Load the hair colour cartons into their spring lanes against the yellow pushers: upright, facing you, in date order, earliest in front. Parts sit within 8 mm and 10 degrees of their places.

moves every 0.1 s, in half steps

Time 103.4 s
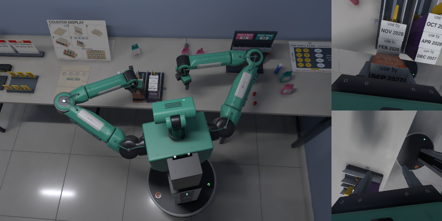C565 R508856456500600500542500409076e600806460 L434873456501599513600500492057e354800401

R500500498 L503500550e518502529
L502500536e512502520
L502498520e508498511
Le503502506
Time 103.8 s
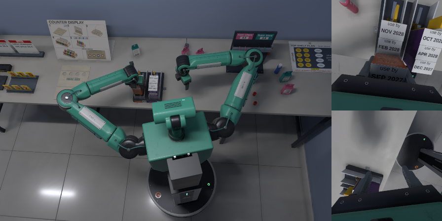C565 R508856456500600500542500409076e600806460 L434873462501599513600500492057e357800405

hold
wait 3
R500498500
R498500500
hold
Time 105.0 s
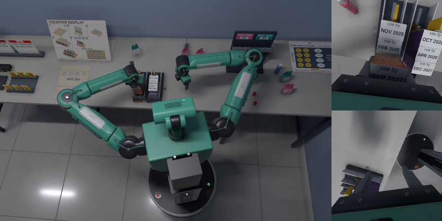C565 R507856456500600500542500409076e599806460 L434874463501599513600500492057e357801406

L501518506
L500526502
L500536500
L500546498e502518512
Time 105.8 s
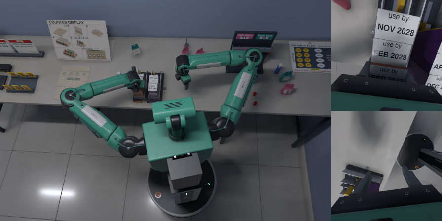C565 R507856456500600500542500409076e599806460 L434889464501599514600500492057e358807410

hold
hold
L500500498500500500519
L499500496
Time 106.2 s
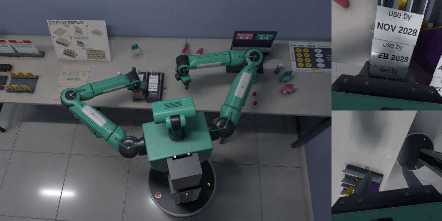C565 R507856456500600500542500409076e599806460 L434890464501599514600500492065e358807410

hold
hold
L502496498
L502492498
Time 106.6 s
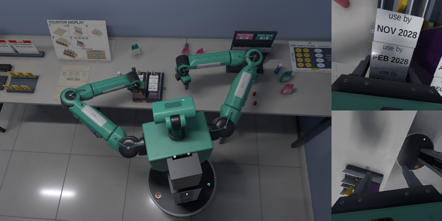C565 R507856456500600500542500409076e599806460 L434890463501599514600500492076e357808410

L502476500498500500500
L500456500496500501500
L502428498494500501500
L501406496492500499500e505460485
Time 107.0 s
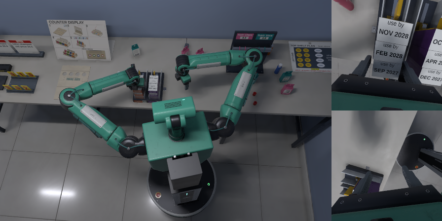C565 R507856456500600500542500409076e599806460 L434879463501599511600500492076e358804408

L501392496490500500500
L501394496488500500500
L501396496488500502500
L499402496490500502500e515462493
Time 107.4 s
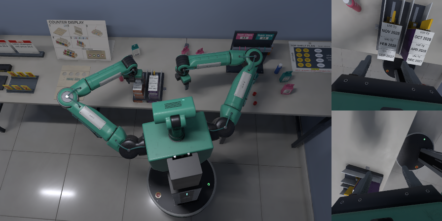C565 R507856456500600500542500409076e599806460 L434858463500600503600500492076e359796405

L501424496492500501500e515468495
L502448498e512480500
L502474498
hold
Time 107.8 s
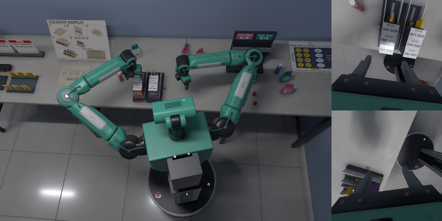C565 R507856456500600500542500409076e599806460 L434848463500600500600500492076e361791404

hold
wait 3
L498500498
hold
hold
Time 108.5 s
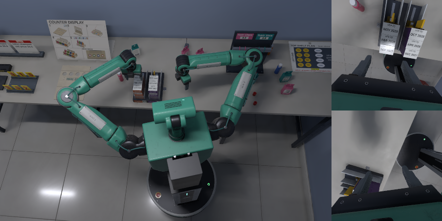C565 R507856456500600500542500409076e599806460 L434849463500600500600500492076e361791404

hold
hold
hold
hold
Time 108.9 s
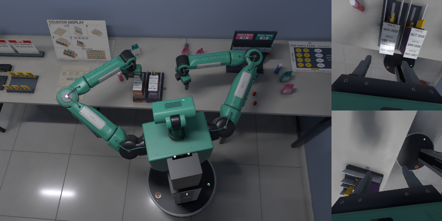C565 R507856456500600500542500409076e599806460 L434849463500600500600500492076e361791404

hold
hold
hold
hold
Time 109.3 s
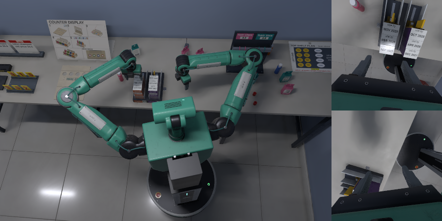C565 R507856456500600500542500409076e599806460 L434849463500600500600500492076e361791404

done
